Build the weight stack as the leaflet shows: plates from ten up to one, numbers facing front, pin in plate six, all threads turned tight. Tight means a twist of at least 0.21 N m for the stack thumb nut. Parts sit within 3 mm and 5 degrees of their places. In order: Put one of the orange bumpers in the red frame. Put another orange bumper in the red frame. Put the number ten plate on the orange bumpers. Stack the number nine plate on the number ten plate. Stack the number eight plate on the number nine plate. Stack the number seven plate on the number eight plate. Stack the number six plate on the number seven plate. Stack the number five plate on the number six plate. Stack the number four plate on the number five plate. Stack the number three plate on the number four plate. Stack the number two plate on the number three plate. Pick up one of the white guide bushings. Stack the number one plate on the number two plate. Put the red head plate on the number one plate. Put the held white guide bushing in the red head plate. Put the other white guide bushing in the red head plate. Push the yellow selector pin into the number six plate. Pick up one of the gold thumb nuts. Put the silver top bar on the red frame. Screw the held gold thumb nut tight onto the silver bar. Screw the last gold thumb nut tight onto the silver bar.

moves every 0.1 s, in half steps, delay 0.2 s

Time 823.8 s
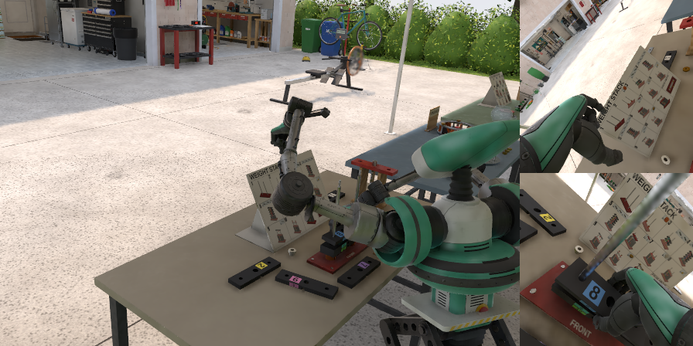C521 R582707628499600499417500556043t515513624i521574624m504570624r487577622l472580609e682638644 L527637637500600499534499406052t515499625i515408625m506456574r490460566l478461560e526631542

Rt500490500i501521500m500525502
Rt500497500i500505500m500529502l500504499
Ri500496500m500531502
Rm500507500
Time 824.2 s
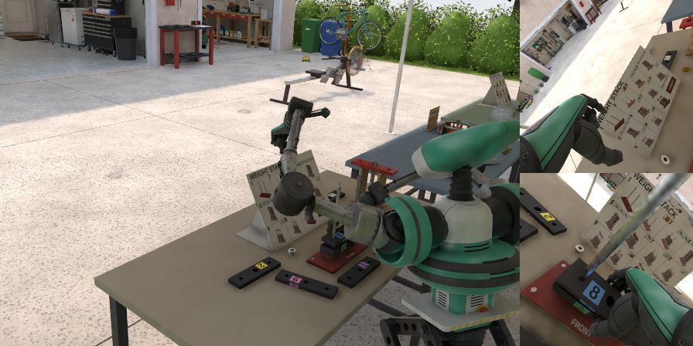C521 R583708628500600500417500556072t515501624i521596625m504580623r487590622l472591608e681638644 L527637637500600499534499406052t515499625i515408625m506456574r490460566l478461560e526631542

Rm500492501
Rm500488501
Rm500492501
R502498500m500496500
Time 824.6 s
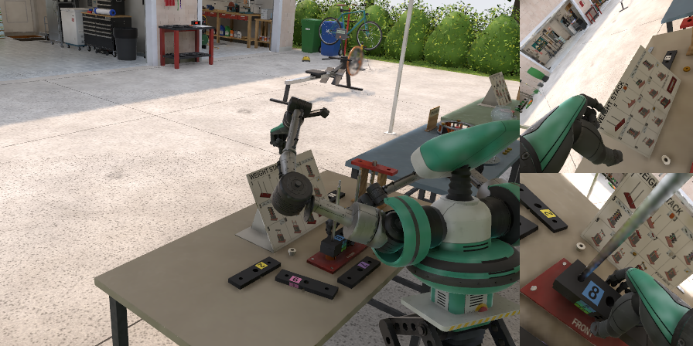C521 R583710628501600498417502556074t515503624i521591625m504594625r487590622l472592608e681639644 L527637637500600499534499406052t515499625i515408625m506456574r490460566l478461560e526631542

hold
Rm500499500
hold
hold
R500484500t500498500i500502500m500502500r500502500l500502499e500484496
